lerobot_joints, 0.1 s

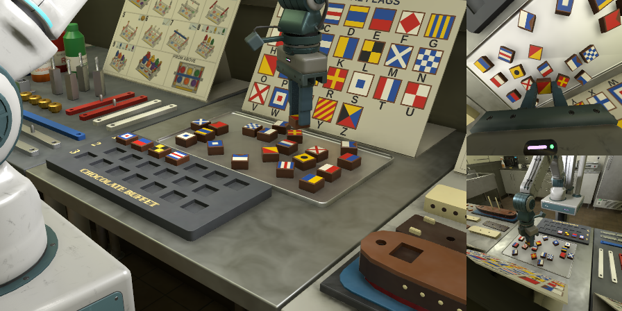R joints -15 50 -10 77 9 53 26, 671 95 76, 1 -1 -100, 38 92 0, 29. Torso joints 528. Camera -62 -542 423, 61 68 -41, 74 -67 -2
{"j1.pos": -14.7, "j2.pos": 49.7, "j3.pos": -9.6, "j4.pos": 77.2, "j5.pos": 8.5, "j6.pos": 53.3, "j7.pos": 25.9, "grip.pos": 26, "t1.pos": 527.8}

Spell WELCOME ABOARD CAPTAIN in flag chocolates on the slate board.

{"j1.pos": -13.0, "j2.pos": 44.6, "j3.pos": -4.1, "j4.pos": 87.0, "j5.pos": 3.7, "j6.pos": 48.5, "j7.pos": 8.2, "grip.pos": 0, "t1.pos": 527.8}
